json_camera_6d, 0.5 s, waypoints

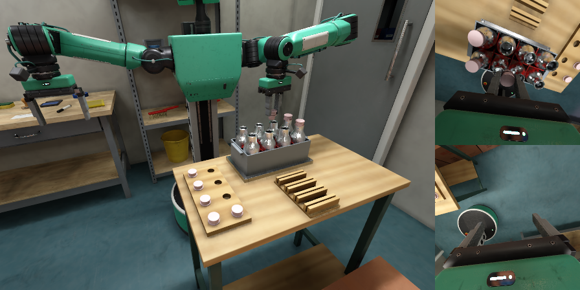R -461 -81 622, 4 88 48, -96 17 -23, 110. L 202 -123 755, 4 88 47, -86 27 -44, 30. Base. Camera 466, -4 -88 -48
{"right": {"position": [-0.461, -0.081, 0.622], "rotation": [0.284, 0.450, -0.847, -0.958, 0.170, -0.231], "gripper": 0.110}, "left": {"position": [0.202, -0.123, 0.755], "rotation": [0.512, 0.386, -0.767, -0.858, 0.271, -0.437], "gripper": 0.030}, "base": [0.000, 0.000, 0.000]}

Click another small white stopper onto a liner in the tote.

{"right": {"position": [-0.461, -0.080, 0.622], "rotation": [0.284, 0.450, -0.847, -0.958, 0.169, -0.232], "gripper": 0.110}, "left": {"position": [0.218, -0.134, 0.774], "rotation": [0.514, 0.392, -0.763, -0.857, 0.271, -0.438], "gripper": 0.020}, "base": [0.000, 0.000, -0.001]}
